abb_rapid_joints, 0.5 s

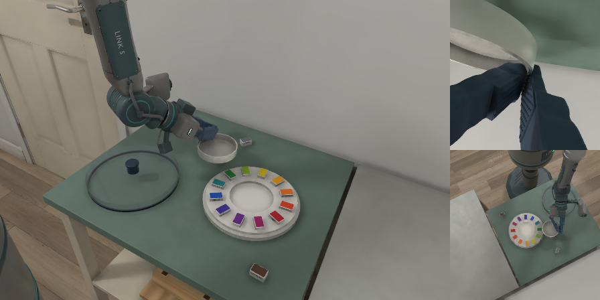R joints 30 53 120 16 -49 -1, 548 -360 860, 58 -58 -57, 71 71 1, 1. Torso joints 236. Base. Camera -150 -476 1336, 79 9 -60, 14 -99 4
MoveAbsJ [30.2,53.4,120.4,15.8,-49.2,-1.4], vmax, fine, tool0;
g_MoveTo 1.4;
Set_torso [236.1];
Set_base [0.0,0.0,0.0];

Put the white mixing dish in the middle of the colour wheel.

MoveAbsJ [45.2,53.6,123.9,2.4,-52.8,-0.1], vmax, fine, tool0;
g_MoveTo 0.0;
Set_base [0.1,-0.1,0.0];
